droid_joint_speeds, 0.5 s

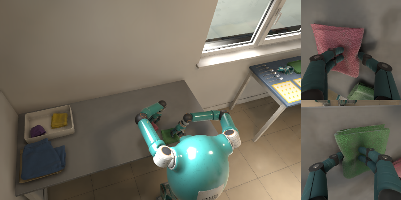R joints 64 43 -66 119 66 -76 -4, 345 -27 24, 1 28 -96, 2 96 28, 36, tips 0 -27 145, 12 26 147, -12 26 147. L joints 91 31 -91 72 -94 87 -17, 507 125 24, -6 30 -95, 21 -93 -31, 34, tips 0 26 145, 12 -25 146, -12 -25 146. Torso joints 475. Base. Camera -456 560 1567, 60 -25 -76, -30 -95 7

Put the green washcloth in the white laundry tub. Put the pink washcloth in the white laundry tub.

[-0.08, 0.04, 0.04, 0.01, 0.00, 0.14, -0.07, 0.84, 0.000, 0.015, 0.001, 0.000, -0.014, 0.000, 0.000, -0.014, 0.000, 0.02, -0.08, -0.06, -0.10, 0.00, 0.10, -0.01, 0.85, 0.000, -0.013, 0.000, 0.000, 0.011, 0.000, 0.000, 0.014, 0.000, 0.000, 0.000, 0.000, 0.000]
